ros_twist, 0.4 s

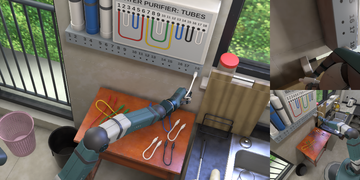R 757 -333 301, 51 -54 -67, 80 1 60, 1, tips 14 35 124, 16 58 125, 6 44 69. Base. Camera -333 -455 1649, 59 22 -78, 40 -91 4

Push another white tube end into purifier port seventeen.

twist: {linear: {x: -0.029, y: 0.034, z: 0.061}, angular: {x: -0.20, y: -0.48, z: 0.03}}
gripper: {position: 0.000}
thumb: {thumb_x: 0.000, thumb_y: 0.000, thumb_z: 0.000}
index: {index_x: 0.000, index_y: 0.000, index_z: 0.000}
middle: {middle_x: 0.000, middle_y: 0.000, middle_z: -0.008}
cmd_vel: {linear: {x: 0.000, y: 0.000}, angular: {z: 0.000}}
